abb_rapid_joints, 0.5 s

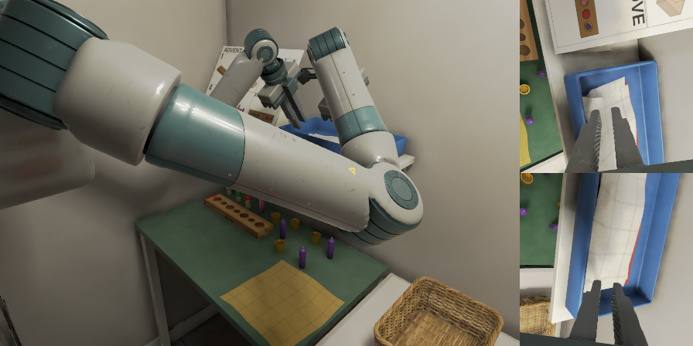R joints 54 34 -38 114 38 -103 -45, 710 -239 459, 60 0 -80, 80 1 60, 16. L joints 49 -12 -33 98 -4 -115 123, 709 -44 458, 60 0 -80, 80 1 60, 16. Torso joints 915. Base. Camera -4 -648 705, 62 67 -41, 74 -68 0
T_ROB_R: MoveAbsJ [54.3,33.8,-38.1,113.5,38.4,-103.3,-45.0], vmax, fine, tool0;
T_ROB_R: g_MoveTo 16.2;
T_ROB_L: MoveAbsJ [48.9,-12.2,-32.5,97.9,-4.0,-114.7,123.1], vmax, fine, tool0;
T_ROB_L: g_MoveTo 16.2;
Set_torso [915.4];
Set_base [0.0,0.0,0.0];

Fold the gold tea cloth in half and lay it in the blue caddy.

T_ROB_R: MoveAbsJ [53.2,35.6,-37.8,120.0,34.2,-101.7,-42.9], vmax, fine, tool0;
T_ROB_L: MoveAbsJ [48.5,-10.9,-35.9,103.7,-6.8,-113.9,124.3], vmax, fine, tool0;
Set_base [0.1,0.0,0.0];
